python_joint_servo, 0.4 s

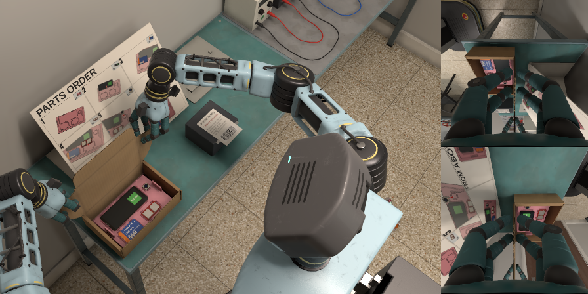R joints 70 32 -71 71 88 -80 -145, 572 -128 176, 0 34 -94, -100 1 0, 7, tips 19 -11 131, 19 12 131, -19 10 131, -19 -10 131. L joints 70 34 -71 70 89 -81 -148, 573 146 176, -1 -34 -94, 100 -1 0, 5, tips 18 11 131, 19 -11 131, -19 -12 131, -19 12 131. Torso joints 772. Base. Camera 43 306 1247, 28 -43 -86, -77 -64 6
right.servo_j([1.221, 0.562, -1.238, 1.241, 1.528, -1.395, -2.532])
right.gripper.move(0.007)
right.move_thumb(0.019, -0.011, 0.131)
right.move_index(0.019, 0.012, 0.131)
right.move_middle(-0.019, 0.010, 0.131)
right.move_ring(-0.019, -0.010, 0.131)
left.servo_j([1.224, 0.588, -1.235, 1.221, 1.552, -1.408, -2.588])
left.gripper.move(0.005)
left.move_thumb(0.018, 0.011, 0.131)
left.move_index(0.019, -0.011, 0.131)
left.move_middle(-0.019, -0.012, 0.131)
left.move_ring(-0.019, 0.012, 0.131)
torso.move(0.772)
base.move(0.000, 0.000, 0.000)

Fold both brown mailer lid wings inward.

right.servo_j([1.221, 0.561, -1.238, 1.240, 1.528, -1.395, -2.532])
right.gripper.move(0.000)
right.move_thumb(0.019, -0.008, 0.131)
right.move_index(0.019, 0.005, 0.131)
right.move_middle(-0.019, 0.008, 0.131)
right.move_ring(-0.019, -0.009, 0.131)
left.servo_j([1.224, 0.587, -1.235, 1.220, 1.552, -1.408, -2.589])
left.gripper.move(0.000)
left.move_thumb(0.018, 0.007, 0.131)
left.move_index(0.019, -0.007, 0.131)
left.move_middle(-0.019, -0.006, 0.131)
left.move_ring(-0.019, 0.006, 0.131)
